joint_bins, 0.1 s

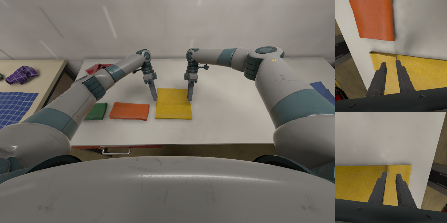R joints 76 19 -106 63 110 -89 -48, 575 -147 889, -54 1 -84, -84 2 54, 24. L joints 59 17 -69 61 90 -101 -45, 575 83 888, -53 -22 -82, 84 -1 -54, 25. Torso joints 842. Base. Head 0 62. Camera 122 0 1547, 47 0 -89, 0 -100 0

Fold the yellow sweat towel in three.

131 130 127 134 122 137 132 51 132 128 122 133 122 134 131 53 128 128 128 128 128 128
